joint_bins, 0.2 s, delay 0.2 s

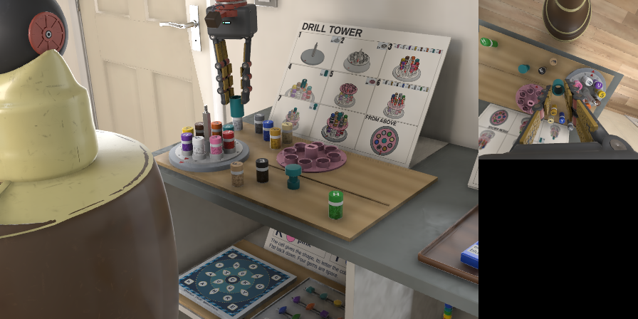R joints -12 7 36 99 -1 38 -10, 518 101 193, 0 -1 -100, -39 92 -1, 26. Torso joints 305. Base. Camera -297 -745 550, 64 66 -40, 71 -71 -5

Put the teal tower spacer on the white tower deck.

114 138 125 117 128 133 142 36 128 128 128 128
